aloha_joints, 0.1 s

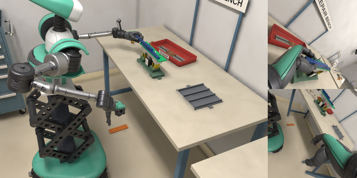R joints 82 148 -94 131 130 -55 -75, 187 -444 912, 0 -1 -100, 76 65 0, 66, tips 15 6 124, 24 87 126, 6 87 126, -10 40 66, -21 39 60. L joints 38 48 -29 87 138 -37 8, 603 164 1015, 0 -100 1, -100 0 -1, 14, tips 15 -30 125, 24 -58 126, 7 -60 126, -10 -40 66, -21 -39 59. Torso joints 231. Base. Camera -110 -1314 1750, 34 74 -58, 91 -40 2
[0.667, 0.835, -0.507, 1.513, 2.409, -0.638, 0.141, 0.15, 0.015, -0.030, 0.125, 0.024, -0.058, 0.126, 0.007, -0.060, 0.126, -0.010, -0.040, 0.066, -0.021, -0.039, 0.059, 1.426, 2.578, -1.642, 2.294, 2.264, -0.967, -1.310, 0.69, 0.015, 0.006, 0.124, 0.024, 0.087, 0.126, 0.006, 0.087, 0.126, -0.010, 0.040, 0.066, -0.021, 0.039, 0.060, 0.231, 0.000, 0.000, 0.000]

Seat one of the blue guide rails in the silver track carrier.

[0.667, 0.835, -0.507, 1.513, 2.409, -0.638, 0.141, 0.00, 0.019, -0.066, 0.108, 0.021, -0.042, 0.118, 0.005, -0.044, 0.117, -0.010, -0.040, 0.063, -0.021, -0.039, 0.056, 1.426, 2.578, -1.642, 2.294, 2.264, -0.967, -1.310, 0.69, 0.015, 0.006, 0.124, 0.023, 0.087, 0.126, 0.006, 0.087, 0.126, -0.010, 0.040, 0.065, -0.021, 0.039, 0.060, 0.231, 0.000, 0.000, 0.000]
